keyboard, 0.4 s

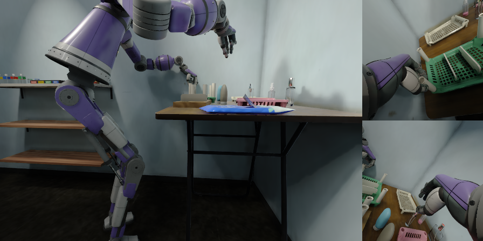R 222 -195 820, 34 82 47, 47 -58 67, 24, tips 15 27 125, 23 66 125, 6 67 126, -10 40 66. L 87 -59 1311, 1 100 -2, -99 1 -11, 14, tips 15 -30 124, 24 -58 126, 6 -60 125, -10 -43 56. Base. Camera 806, 0 16 99, 100 0 0

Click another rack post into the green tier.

L> r4 z3 thumb -3 21 6 index 2 -14 4 middle 1 -11 3
